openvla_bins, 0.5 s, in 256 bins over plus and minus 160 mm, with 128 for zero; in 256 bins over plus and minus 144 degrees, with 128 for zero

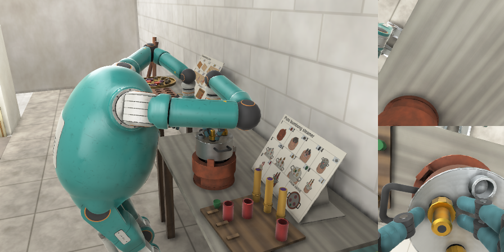R 100 37 1354, 1 93 37, -56 -30 77, 36, tips 0 -27 145, 12 26 146, -12 26 146. L 0 -15 1611, 1 92 39, 67 -30 68, 126, tips 0 95 132, 12 -93 134, -12 -93 134. Base. Camera 769, -2 -93 -37

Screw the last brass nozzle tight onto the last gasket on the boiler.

128 128 129 127 76 108 73 128 128 128 128 128 128 128 128 128 128 128 128 128 128 128 255 128 128 128 128 128 128 128 128 128 128 128 128
